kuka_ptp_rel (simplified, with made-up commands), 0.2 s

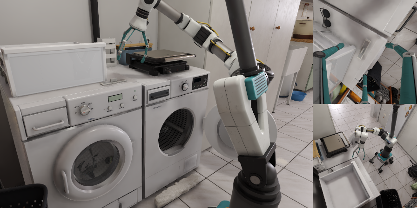R joints 132 26 -71 75 -91 101 63, 726 -38 1019, 37 13 -92, -91 24 -33, 150, tips 0 -81 200, 71 41 200, -71 41 200. Torso joints 102. Camera -99 724 1215, 59 -71 -38, -77 -64 3

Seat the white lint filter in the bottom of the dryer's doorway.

PTP_REL {A1 -2.09, A2 -2.29, A3 -1.18, A4 -2.11, A5 -1.86, A6 -2.70, A7 -0.35}
GRIP(130.5)
SET_thumb({thumb_x 0.0, thumb_y 7.8, thumb_z 0.0})
SET_index({index_x -6.3, index_y -3.6, index_z 0.0})
SET_middle({middle_x 6.3, middle_y -3.6, middle_z 0.0})
